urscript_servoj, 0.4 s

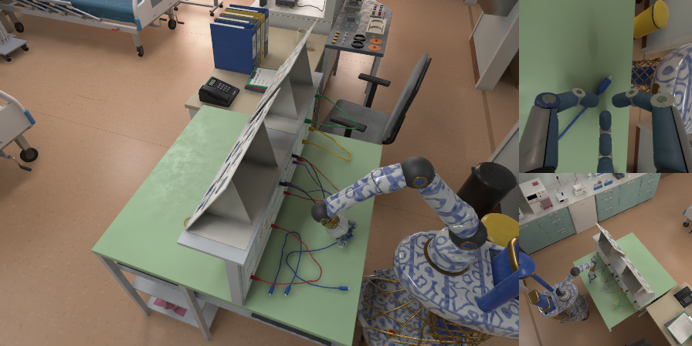R joints -1 41 14 96 -20 77 -130, 431 20 45, -45 -31 -84, -84 47 28, 22, tips 0 -19 132, 16 10 132, -16 9 132. Torso joints 468. Base. Camera 537 767 1185, 22 -62 -75, -94 -33 0
servoj([-0.0197, 0.7070, 0.2455, 1.6833, -0.3540, 1.3463, -2.2633])
rq_move(216)
set_thumb([0.000, -0.019, 0.132])
set_index([0.016, 0.010, 0.132])
set_middle([-0.016, 0.009, 0.132])
set_torso([0.468])
set_base([0.000, 0.000, 0.0000])

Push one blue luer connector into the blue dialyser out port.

servoj([-0.0078, 0.7459, 0.2203, 1.6760, -0.3062, 1.3181, -2.2037])
set_index([0.017, 0.010, 0.132])
set_base([0.000, 0.000, 0.0001])
